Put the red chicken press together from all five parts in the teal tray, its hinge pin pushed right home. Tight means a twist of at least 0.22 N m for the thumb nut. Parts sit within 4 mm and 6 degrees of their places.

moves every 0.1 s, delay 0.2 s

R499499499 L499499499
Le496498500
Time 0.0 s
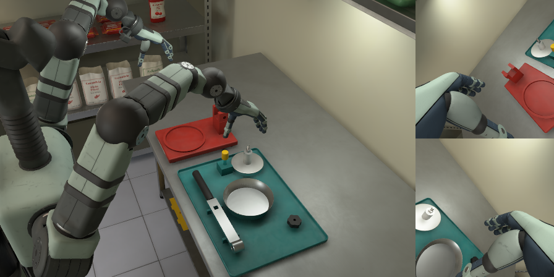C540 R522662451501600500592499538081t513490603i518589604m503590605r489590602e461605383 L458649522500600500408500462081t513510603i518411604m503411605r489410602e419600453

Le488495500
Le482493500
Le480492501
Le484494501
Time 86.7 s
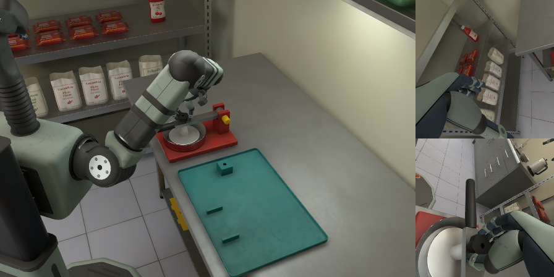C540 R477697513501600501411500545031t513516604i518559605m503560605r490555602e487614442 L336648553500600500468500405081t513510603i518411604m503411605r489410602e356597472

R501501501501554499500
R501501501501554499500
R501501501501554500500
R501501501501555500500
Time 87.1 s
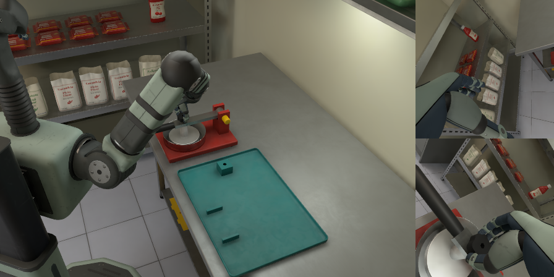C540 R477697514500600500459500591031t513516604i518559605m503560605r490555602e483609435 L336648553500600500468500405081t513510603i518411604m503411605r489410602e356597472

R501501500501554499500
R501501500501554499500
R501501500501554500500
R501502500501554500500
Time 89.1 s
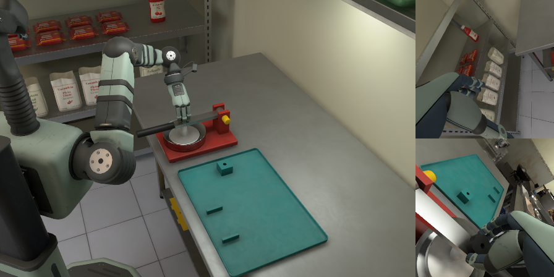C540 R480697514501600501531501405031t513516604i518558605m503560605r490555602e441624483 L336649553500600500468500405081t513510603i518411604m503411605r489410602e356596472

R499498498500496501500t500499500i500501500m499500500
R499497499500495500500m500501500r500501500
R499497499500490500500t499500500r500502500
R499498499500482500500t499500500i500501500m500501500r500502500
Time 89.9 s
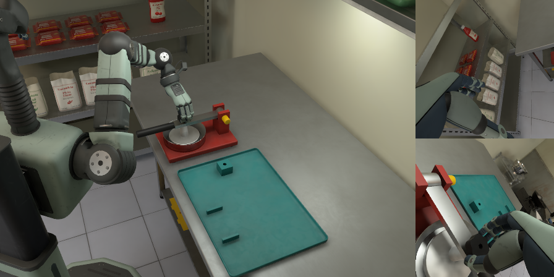C540 R479696514501600500573500432041t513511604i518564605m503565605r490560602e440615476 L336649554500600500468500405081t513510603i518411604m503411605r489410602e356596472

R499499501500446500500
R499499501500446500500t500502500m501501500
R499499500500446500500
R499499499500447500500
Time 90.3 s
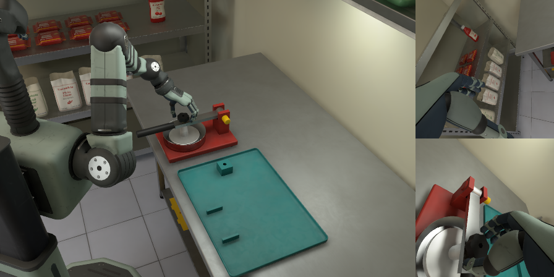C540 R479696514500600500600500505049t513508604i518569605m503569605r490570602e441604462 L336649553500600500468500405081t513510603i518411604m503411605r489410602e356596472

R499499499500447500500
R500499499500446500500
R500499499500446500500
R500500498500446500500
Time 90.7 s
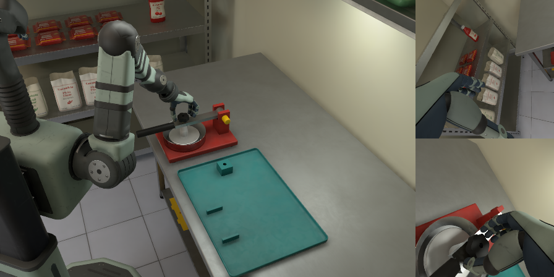C540 R478696514500600500574500567048t512509604i518569605m504570605r490570602e450599451 L336649553500600500468500405081t513510603i518411604m503411605r489410602e356596472

R500500498499446499500
R500499498499445499500
R500499498499444500500
R500500498500445500500
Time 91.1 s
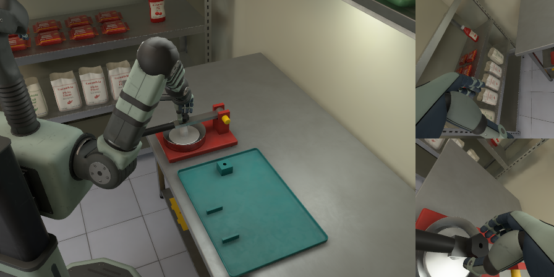C540 R477696514501600500494500600048t512509604i518569605m504570605r490570602e477604434 L336648553500600500468500405081t513510603i518411604m503411605r489410602e356597472

R500500498500445500500
R500500497500445500500
R499500498499445500500
R499500498499446500500
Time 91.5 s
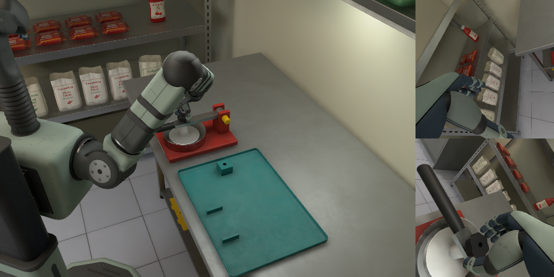C540 R478696513501600501425500566048t512509604i518569605m504570605r490570602e486612439 L336648553500600500468500405081t513510603i518411604m503411605r489410602e356597472

R500500498499446500500
R500499497499445500500
R500499497499446500500
R500500498499446500500
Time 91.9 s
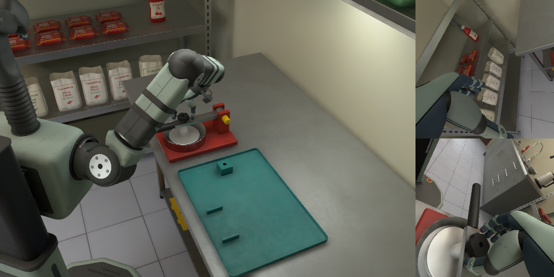C540 R478696513501600501400501492048t512509604i518569605m504570605r490570602e485618455 L336648553500600500468500405081t513510603i518411604m503411605r489410602e356596472

R500500499499446500500
R500500499499448500500
R500499499500457500500e471503526
R499499499500468500500
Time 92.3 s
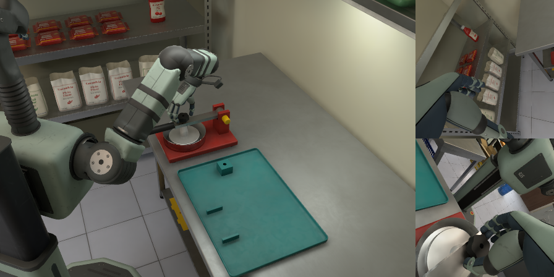C540 R479696513501600501435501424048t512509604i518569605m504570605r490570602e476623471 L336649553500600500468500405081t513510603i518411604m503411605r489410602e356596472

R499499499500483499500
hold
R501500499500500500500
hold
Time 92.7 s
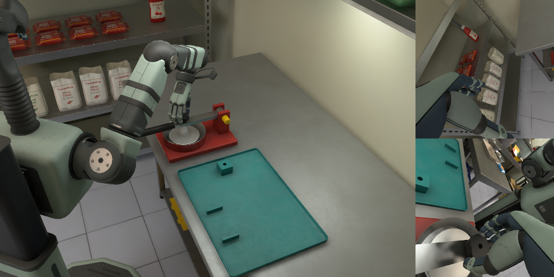C540 R479696513501600501460501408048t512509604i518569605m504570605r490570602e468623475 L336649553500600500468500405081t513510603i518411604m503411605r489410602e356596472

hold
R499499499500501500500t500502500i500498500m500498500r500498500
R498499499501503500500t500505500i500495500m500495500r500495500
R499499499501503500500t500505500m500495500
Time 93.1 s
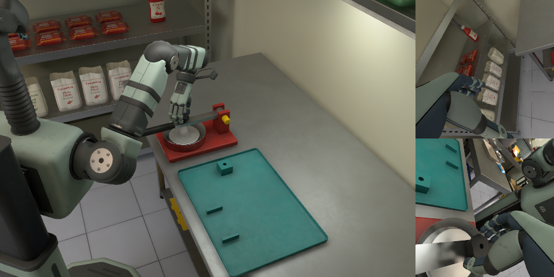C540 R479696513501600501460501408048t512509604i518569605m504570605r490570602e468623475 L336648553500600500468500405081t513510603i518411604m503411605r489410602e356596472

R500500498500503500500t500505500i500495500m500495500r500495500
R500500499500503500500t500501500i500495500m500495500r500495500
R499500499500503500500t500499500m500495500r500495500
R499500499500503500500i500496500m500495500r500494500
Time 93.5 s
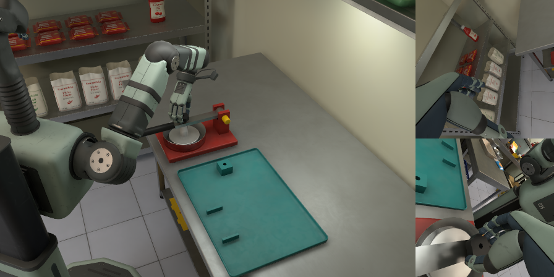C540 R479696513501600501456501410038t512513605i518564605m504564605r490564602e469623475 L336648553500600500468500405081t513510603i518411604m503411605r489410602e356596472

R500501498500505500500i500496500m499500500r500494500
R500502499500510500500t500501500i500501500m500499499
R499503499500518500500t501509499i500497500m500497499
R499502499501533500500t501517497i500493498m500494498
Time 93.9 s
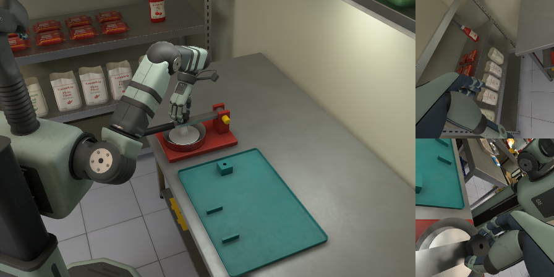C540 R479697513501600501450501413036t512512605i518560605m503561606r490557602e470623474 L336648553500600500468500405081t513510603i518411604m503411605r489410602e356596472

R499501499501547500500t502519496i499491498m500494498
R499500498501553501500i499491498
R498500499500553501500t502519496i499489498m500491498r500498500
R498500500500554500500t502520495i500488497
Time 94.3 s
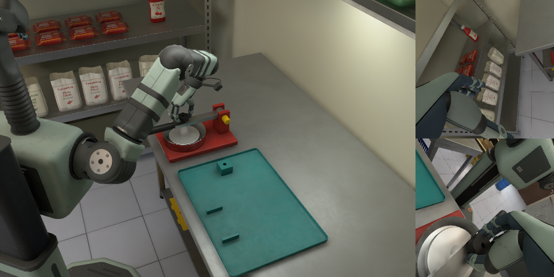C540 R478697513501600501409501459032t512516604i518559605m503560605r490556602e482621463 L336648553500600500468500405081t513510603i518411604m503411605r489410602e356596472

R498499500500554500500
R499500500501554500500t502521495e509487458
R499500500501554500500
R499499501501554499500
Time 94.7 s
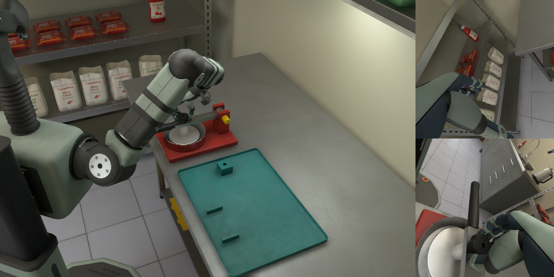C540 R477697513500600501404500526031t512516604i518559605m503560605r490554602e486617451 L336648553500600500468500405081t513510603i518411604m503411605r489410602e356596472

R500499501500553500500
R500499501500553500500
R500499501501555500500
R500499501501554499500
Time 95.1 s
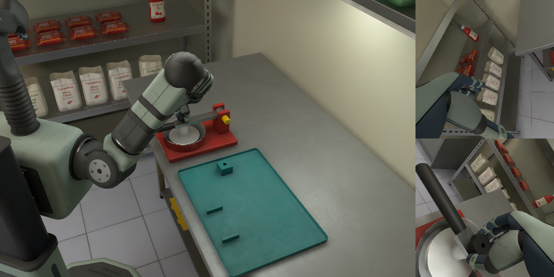C540 R477698514500600500450499587031t512516604i518559605m503560605r490554602e486611436 L336648553500600500468500405081t513510603i518411604m503411605r489410602e356596472

R500499501501554499500
R501500501501554500500
R500500501501554500500
R500500501501554500500
